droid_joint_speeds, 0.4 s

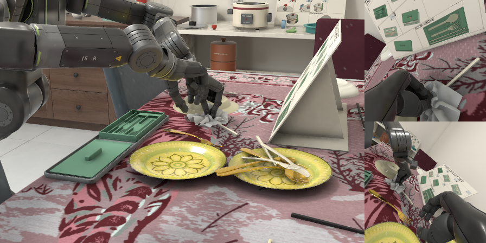R joints 71 80 -75 114 113 -31 -38, 459 -255 888, 21 27 -94, 57 75 34, 18, tips 15 30 125, 23 63 125, 6 64 125, -10 40 66, -21 39 59. L joints 79 18 -94 97 36 -90 102, 516 32 769, 0 0 -100, -94 -33 0, 0, tips 15 -41 125, 25 -51 126, 3 -46 125, -10 -43 56, -22 -42 51. Torso joints 227. Base. Camera 479 -1302 1197, -3 95 -32, 100 3 -1

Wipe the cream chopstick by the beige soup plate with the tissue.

[0.00, 0.00, 0.00, 0.00, 0.00, 0.00, -0.01, 0.81, 0.000, 0.000, 0.000, 0.000, 0.000, 0.000, 0.000, 0.000, 0.000, 0.000, 0.000, 0.000, 0.000, 0.000, 0.000, 0.00, -0.05, 0.01, -0.06, 0.00, 0.00, -0.01, 1.00, 0.000, 0.000, 0.000, 0.000, 0.000, 0.000, 0.000, 0.000, 0.000, 0.000, 0.000, 0.000, 0.000, 0.000, 0.000, 0.000, 0.000, 0.000, 0.000]
